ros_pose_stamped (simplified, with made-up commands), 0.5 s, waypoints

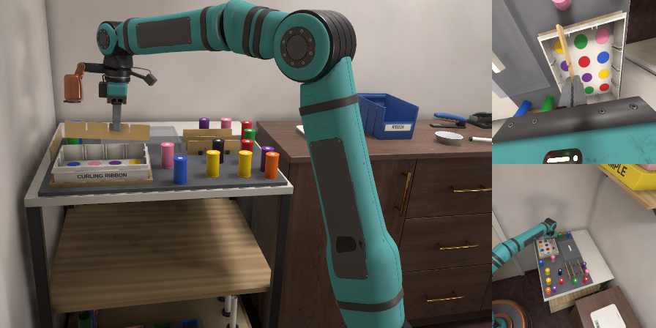R 751 319 129, 1 6 -100, -97 26 0, 2. Camera -419 592 481, 81 -47 -35, -48 -88 6
pose: {position: {x: 0.7511, y: 0.3186, z: 0.1290}, orientation: {x: -0.610, y: 0.792, z: 0.018, w: 0.023}}
gripper: {position: 0.0017}

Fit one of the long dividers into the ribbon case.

pose: {position: {x: 0.7518, y: 0.3341, z: 0.1137}, orientation: {x: -0.610, y: 0.792, z: 0.020, w: 0.024}}
gripper: {position: 0.0000}
